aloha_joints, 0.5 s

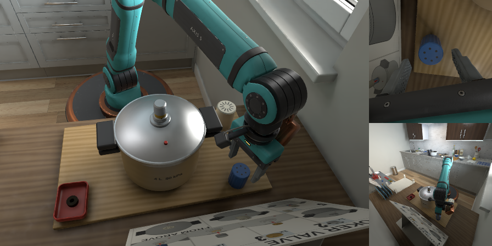R joints -4 19 80 0 80 -90, 848 50 93, 0 0 -100, -100 -6 0, 70. Camera 1046 -265 614, -55 37 -75, 50 86 6
[-0.064, 0.332, 1.405, -0.001, 1.400, -1.567, 0.64]

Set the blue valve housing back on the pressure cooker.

[-0.062, 0.339, 1.454, 0.000, 1.345, -1.568, 0.64]
